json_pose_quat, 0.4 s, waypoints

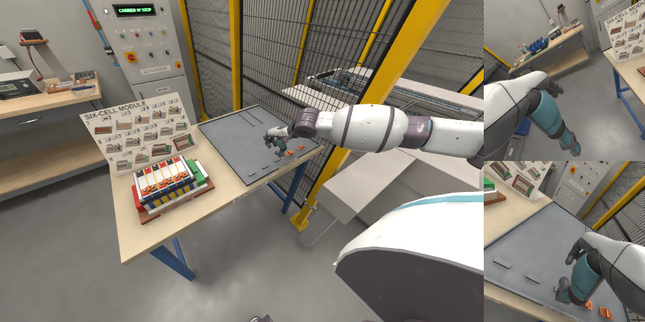R 621 -454 76, 3 -1 -100, 100 7 3, 19, tips 24 30 133, 25 86 135, 9 55 93. L 456 519 330, 1 -1 -100, -94 -34 -1, 119, tips 21 14 152, 30 -130 154, 6 -130 154. Base. Head -28 46. Camera 168 -38 618, 61 -33 -72, -47 -88 0
{"right": {"position": [0.621, -0.454, 0.076], "rotation": [0.013, 0.683, 0.730, 0.007], "gripper": 0.019, "thumb": [0.024, 0.030, 0.133], "index": [0.025, 0.086, 0.135], "middle": [0.009, 0.055, 0.093]}, "left": {"position": [0.456, 0.519, 0.330], "rotation": [0.000, 0.819, -0.573, 0.005], "gripper": 0.119, "thumb": [0.021, 0.014, 0.152], "index": [0.030, -0.130, 0.154], "middle": [0.006, -0.130, 0.154]}, "base": [0.000, 0.000, 0.000], "head": [-0.488, 0.802]}

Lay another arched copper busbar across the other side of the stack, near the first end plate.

{"right": {"position": [0.614, -0.572, 0.035], "rotation": [0.011, 0.680, 0.733, 0.010], "gripper": 0.020, "middle": [0.009, 0.055, 0.092]}, "left": {"rotation": [0.000, 0.819, -0.573, 0.004], "thumb": [0.021, 0.013, 0.152]}}
